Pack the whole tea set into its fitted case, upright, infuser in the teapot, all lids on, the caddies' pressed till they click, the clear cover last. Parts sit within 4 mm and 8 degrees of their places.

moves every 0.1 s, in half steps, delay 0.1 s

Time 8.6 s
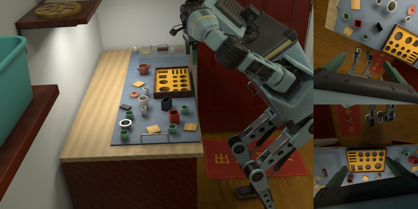C531 R536657686500600500517500401110e579612749 L528657613500600500484500599110e560625546

hold
B501499499
B502495497
B504489494
B506483491
B508478489
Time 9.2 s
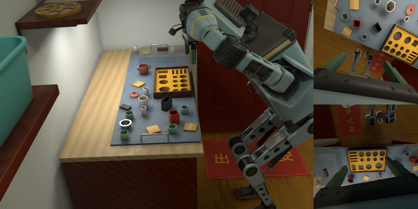C531 R535657688500600501516501401110e579612752 L527657616500600500484500599110e558625549

B510474487
B511470484
B512467482
B513465482
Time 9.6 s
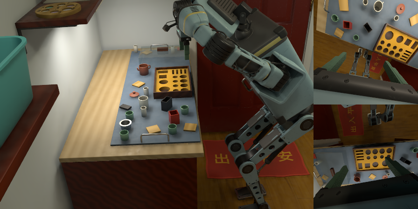C531 R532657700500600500513500401110e578612764 L521657628500600500488500599110e549625562

B514464481
B514463480
B514464480
B513465482
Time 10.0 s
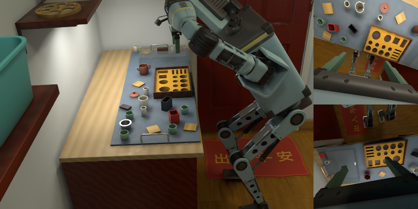C531 R527657723500600500506500400110e577612781 L511657652500600500494500600110e536625581

B512467483
B511469484
B510473485
B509477488
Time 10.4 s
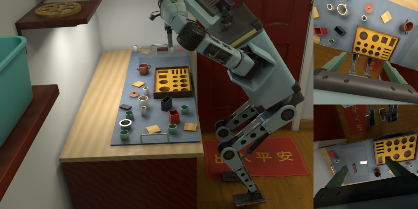C531 R524657742500600500501500400110e577612798 L505657672500600500499500600110e526625600

B507482490
B505488493
B502493496
hold
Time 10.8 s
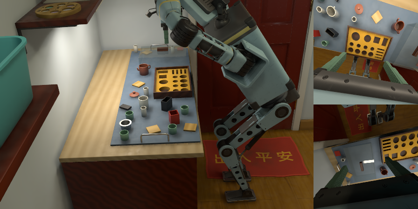C531 R523657753500600500498500400110e578612807 L501657683500600500502500600110e520625611

hold
hold
hold
hold
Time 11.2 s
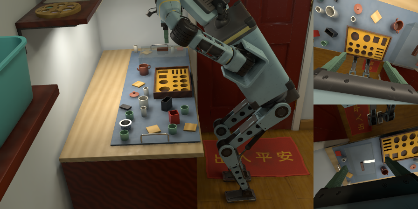C531 R523657753500600500497500400110e578612807 L502657684500600500503500600110e520625612

hold
hold
hold
hold
R498498505498502501500
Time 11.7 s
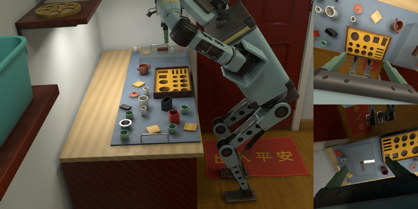C531 R523657754500600500497500400110e578612807 L501657684500600500503500600110e520625612

R497494511497506502500
R495492519495510503500
R491490526494512506500e520510514
R491488533492514507500e526512518
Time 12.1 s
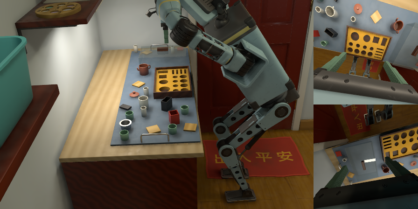C531 R522656757498600497492497400110e579614809 L501657684500600500503500600110e520625612

R491486537488516507500e528518521
R491484544486520508500e530526524
R488486553484522509500e532530528
R489486559483524507500e533534530
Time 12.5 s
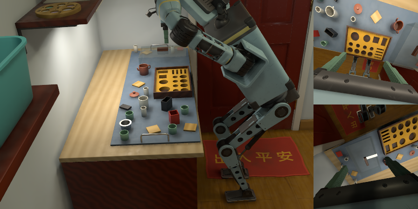C531 R520653765492599489479488403110e585618814 L501658684500600500503500600110e520625612

R490488563481526506500e532540532
R490494568479526507500e530550533
R489498570477526508500e531556535
R489504570474526508500e526560534
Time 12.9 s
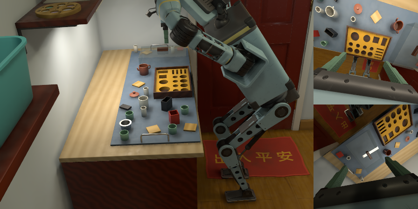C531 R518651779483596476463471412110e592627821 L501658684500600500503500600110e520625612

R489510570471526505500e521566534
R485520568470526503500e513572532
R482528565469524502500e504572528
R478534558470520501500e496576525
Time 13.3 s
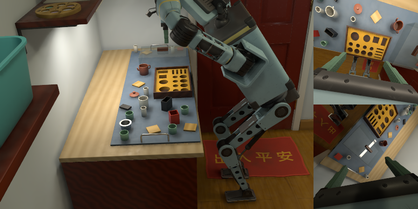C531 R516653793474589462450454427110e596641828 L502657684500600500503500600110e520625612

R472540548469518499500e485578522
R466548538470514496500e473576517
R500502504500500500500 L500500504
hold
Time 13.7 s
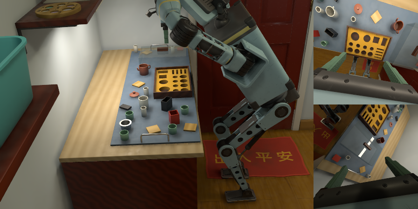C531 R513657799471584454444446437110e596650831 L501657684500600500503500600110e520625612

hold
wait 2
B499501499
B497505496
B493513491
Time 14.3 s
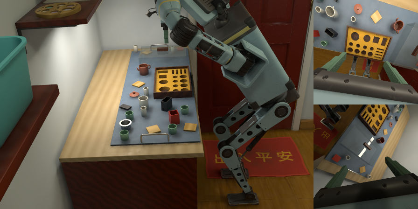C531 R513657799470583453444445438110e596651831 L502657684500600500503500600110e520625612

B489520486
R503494494503500501500 B486527482
B484531478
B483533476
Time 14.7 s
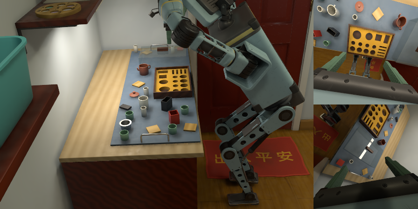C531 R524657795468584455442445440110e605650824 L506657679500600500507500600110e521625607

B483533476
B484532477
B485529479
B487524483
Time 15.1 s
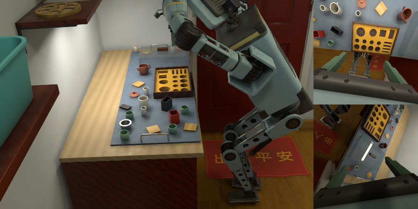C531 R538657786465584458437446444110e622650809 L513657672500600500515500599110e523625599

B491518488
B495510493
hold
hold
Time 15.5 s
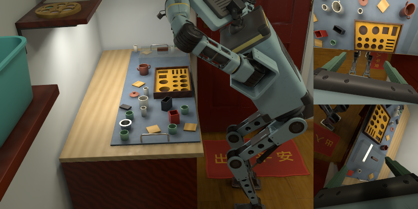C531 R545656781464584459436446446110e631650800 L516657668500600500518500598110e523625594

hold
hold
hold
hold
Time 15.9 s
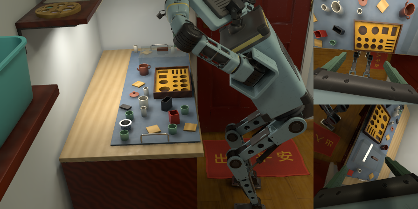C531 R544657782464584459436446446110e631650800 L515657669500600500518500598110e523625595

hold
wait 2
R500502504500502500500
R500506512497504499500
R498510517497504499500
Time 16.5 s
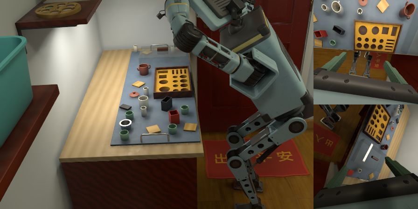C531 R544657782464584459435446446110e631650800 L516657669500600500518500598110e523625595

R498514522496506497500
R499520526494508497500
R497524531494510497500
R494528533494510497500
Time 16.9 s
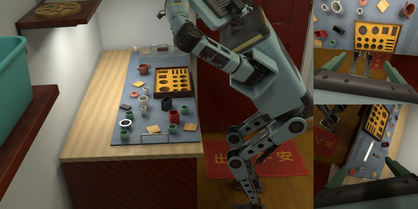C531 R544661787463582458432445453110e630655802 L516657669500600500518500598110e523625595

R491532533493510495500e486530508
R490538531492510493500e484538509
R484542529493510492500e475538509
R479542528495508491500e470536508
